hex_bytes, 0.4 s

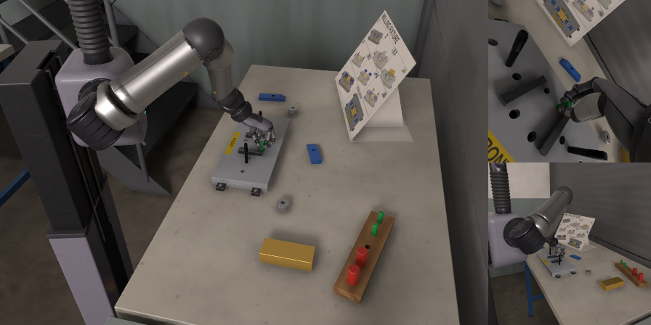R 24 769 1086, 1 100 -1, 100 -1 -7, 3, tips 12 32 104, 20 47 105, 5 48 105, -8 36 47. Base. Camera 1700, -2 61 79, 100 4 0

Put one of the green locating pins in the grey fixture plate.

7F3807707819806801DA180277281F80E86080F7FF88381B800800800800800800
